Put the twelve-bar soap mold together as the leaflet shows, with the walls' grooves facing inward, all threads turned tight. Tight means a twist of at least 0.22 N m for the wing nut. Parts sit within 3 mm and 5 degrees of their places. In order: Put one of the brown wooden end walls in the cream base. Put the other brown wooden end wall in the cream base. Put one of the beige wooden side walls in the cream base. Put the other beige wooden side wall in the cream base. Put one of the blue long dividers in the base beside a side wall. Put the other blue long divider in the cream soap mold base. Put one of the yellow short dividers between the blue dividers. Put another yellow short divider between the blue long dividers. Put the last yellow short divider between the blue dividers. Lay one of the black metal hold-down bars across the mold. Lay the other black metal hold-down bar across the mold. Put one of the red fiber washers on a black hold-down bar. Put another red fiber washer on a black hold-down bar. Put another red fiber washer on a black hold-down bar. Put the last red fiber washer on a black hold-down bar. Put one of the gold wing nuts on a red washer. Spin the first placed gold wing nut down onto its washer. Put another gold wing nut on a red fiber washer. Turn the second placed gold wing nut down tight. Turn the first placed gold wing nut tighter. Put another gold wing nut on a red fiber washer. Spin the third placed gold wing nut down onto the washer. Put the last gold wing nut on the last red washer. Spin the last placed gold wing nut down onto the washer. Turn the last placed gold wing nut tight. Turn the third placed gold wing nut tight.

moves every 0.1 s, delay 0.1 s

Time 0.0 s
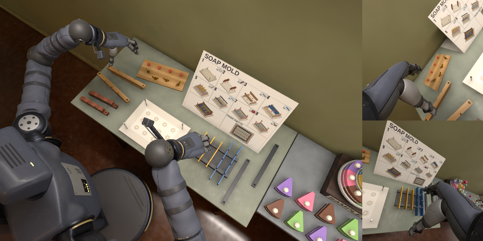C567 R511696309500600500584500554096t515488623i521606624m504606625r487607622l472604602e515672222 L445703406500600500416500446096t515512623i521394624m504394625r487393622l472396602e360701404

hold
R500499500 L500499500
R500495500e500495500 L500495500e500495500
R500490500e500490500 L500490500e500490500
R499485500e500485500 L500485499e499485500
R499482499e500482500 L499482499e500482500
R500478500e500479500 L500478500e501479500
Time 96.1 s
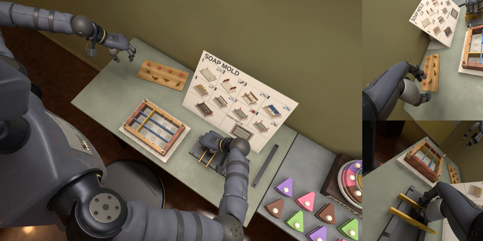C567 R534752323500600501417499556000t515536624i524551626m506552624r490540564l479539558e535672244 L443713412500600500402500479037t515479625i523428626m506427625r490460566l479461560e342644404

Rl501500498
Rr500500497l500500498
R500499500l500500498
R500494500r500501497l500500498
R500486500
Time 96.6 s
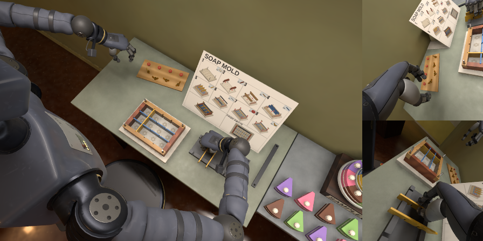C567 R534751324500600501417499556000t515536624i525551626m506552624r490540560l479540554e535672244 L443713412500600500402500479037t515479625i523428626m506427625r490460566l479461560e342644404

R499474500r500501497l500501498
R494463502
R484457507
R471459512i498494498r500501499l500501499
R459466517
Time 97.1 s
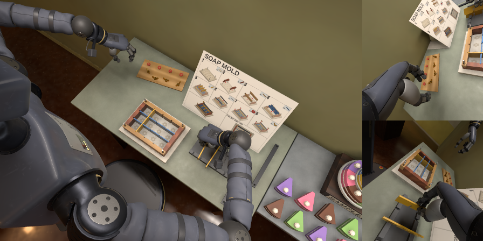C567 R529734325500600501417499556000t515536624i524550626m506552624r490541557l478541552e538666241 L443712412500600500402500479037t515479625i523428626m506427625r490460566l479461560e342644404

R451475521
R447484524
R445491524
R444497524
R444502524500501500500e496509534
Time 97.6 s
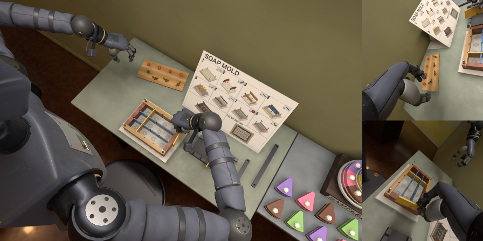C567 R502724337500600501417500556000t514536624i524550626m506552624r490542556l478542551e539665248 L443713412500600500402500479037t515479625i523428626m506427625r490460566l479461560e342644404

R446508523e494511536
R451513521
R462519516
R475521511
R488519505
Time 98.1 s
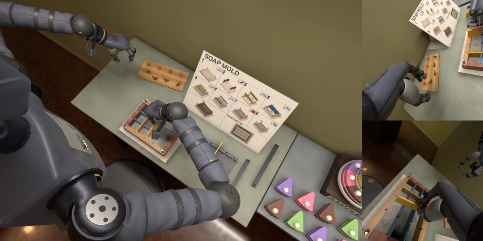C567 R477731347500600501417500556000t514536624i524550626m506552625r490542556l478542551e535672265 L443713412500600500402500479037t515479625i523428626m506427625r490460566l479461560e342644404

R496513501
R500507499
Rt503511497m500495498r499501499
hold
hold
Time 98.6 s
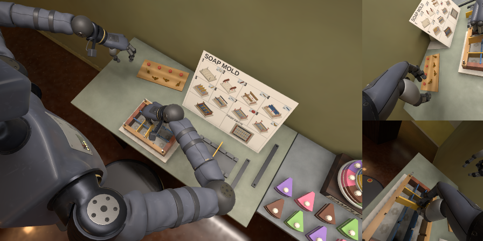C567 R475736348500600501418499557000t515536624i524550626m507552625r490543556l478542551e532675267 L443712412500600500402500479037t515479625i523428626m506427625r490460566l479461560e342644404

R500500500500501500500
R500501500500502500500
R499501501500504501500
R499502501501506501500
R499502501501506501500
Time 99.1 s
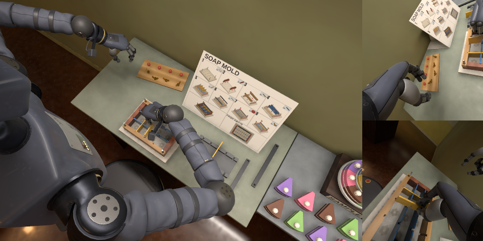C567 R475736348499600501420499560000t515536624i524550626m507552625r489543556l478542551e532676267 L443713412500600500402500479037t515479625i523428626m506427625r490460566l479461560e342644404

R499502500500505501500
R500501500500504501500
R500501501500503500500
hold
R500500500
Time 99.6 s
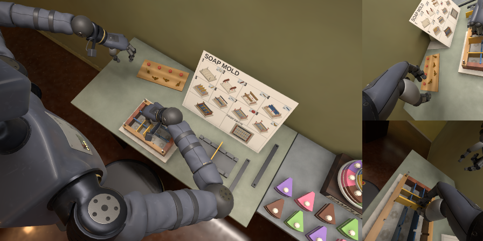C567 R474737349498600502425497566000t515536624i524550626m507552625r489543556l478542551e531677265 L443713412500600500402500479037t515479625i523428626m506427625r490460566l479461560e342644404

hold
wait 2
R500501499501500500500
R500502499502500500500t502512496i498495498m499494497
R500503500
R500504500
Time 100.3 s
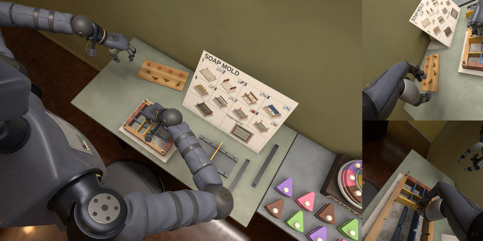C567 R474738349498600503425497566000t515536624i524550625m507552625r489543556l478542551e531678264 L443713412500600500402500479037t515479625i523428626m506427625r490460566l479461560e342644404

R499505500
R499505500
R500503500
hold
hold
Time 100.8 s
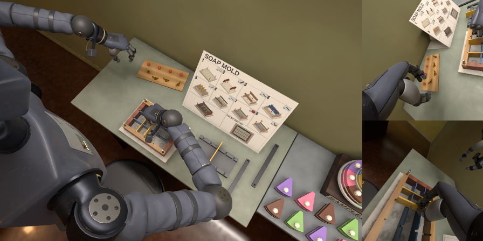C567 R474740349498600503425496566000t515536624i524549625m507552625r489543556l478542551e531679264 L443713412500600500402500479037t515479625i523428626m506427625r490460566l479461560e342644404

Rt503512496i499497499
R499501500499500500500
R499502500497500500500
R499504500
R500505500
R500505500
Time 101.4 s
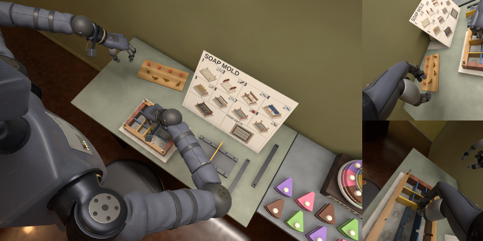C567 R474741349498600500425498566000t515536624i524550626m507552625r489543556l478542551e530679265 L443713412500600500402500479037t515479625i523428626m506427625r490460566l479461560e342644404

R500505500
R500505500
R500505500
R500505500
R500505499
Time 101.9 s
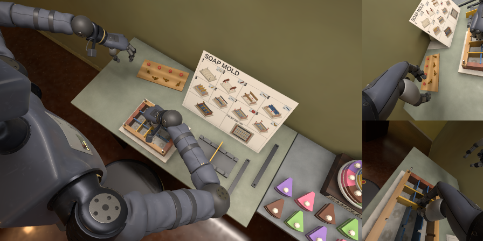C567 R474744349498600501425498566000t515536624i524550626m507552625r489543556l478542551e529680265 L443713412500600500402500479037t515479625i523428626m506427625r490460566l479461560e342644404

R500505499
R500505500
R499505500
R499505500
R500505500
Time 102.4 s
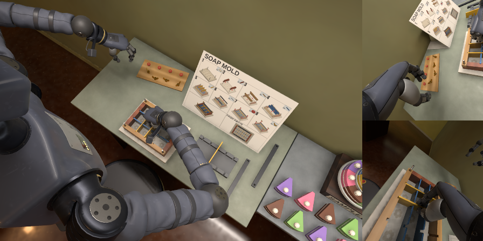C567 R474747349498600501425498566000t515536624i524550626m507552625r489543556l478542551e528682265 L443713412500600500402500479037t515479625i523428626m506427625r490460566l479461560e342644404

R500505500
hold
hold
hold
Rt502506498i500499499m499497498
Rt500499500i500501500m500499500
